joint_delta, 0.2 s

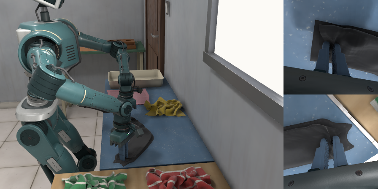R joints 89 79 -123 114 -105 60 -107, 336 -381 816, 0 1 -100, -56 -83 0, 10. L joints 74 2 -104 88 73 -75 113, 371 -72 816, 2 -1 -100, 39 -92 2, 8. Torso joints 416. Base. Camera 314 -1292 1428, 10 93 -37, 99 -11 -2

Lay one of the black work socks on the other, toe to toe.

R490502505495499498494524 L493506500502499498495526 B500500500
